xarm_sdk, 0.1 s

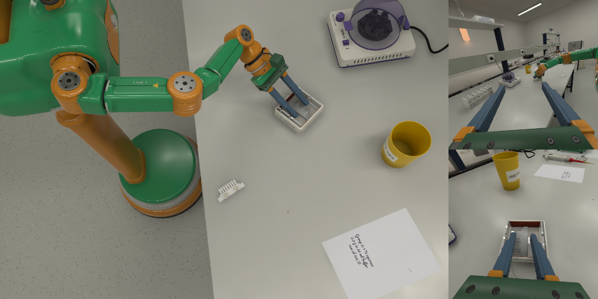R 542 -178 24, 55 -54 -63, -77 -62 -14, 31. L 272 349 255, 62 -78 -7, -78 -62 -4, 80. Camera 382 -607 914, -4 36 -93, 99 -12 -9
right.set_servo_cartesian([541.9, -178.4, 23.8, -167.6, -49.5, -60.6])
right.set_gripper_position(326)
left.set_servo_cartesian([271.6, 348.6, 254.9, -148.0, -85.3, -83.7])
left.set_gripper_position(850)

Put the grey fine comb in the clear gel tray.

right.set_servo_cartesian([542.4, -178.5, 23.7, -167.4, -49.4, -60.7])
left.set_servo_cartesian([271.8, 348.6, 254.9, -147.5, -85.3, -84.1])
